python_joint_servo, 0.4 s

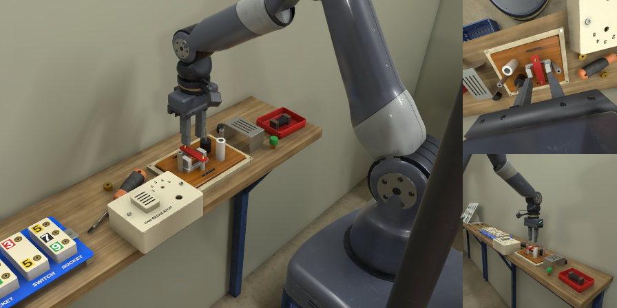R joints -12 40 83 0 56 2, 532 99 97, 1 1 -100, -17 99 1, 34. Torso joints 525. Base. Camera -242 671 720, 61 -55 -57, -64 -76 4
arm.servo_j([-0.203, 0.699, 1.443, 0.007, 0.982, 0.033])
arm.gripper.move(0.034)
torso.move(0.525)
base.move(0.000, 0.000, 0.000)

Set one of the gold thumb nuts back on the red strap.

arm.servo_j([-0.240, 0.690, 1.425, 0.013, 1.015, -0.435])
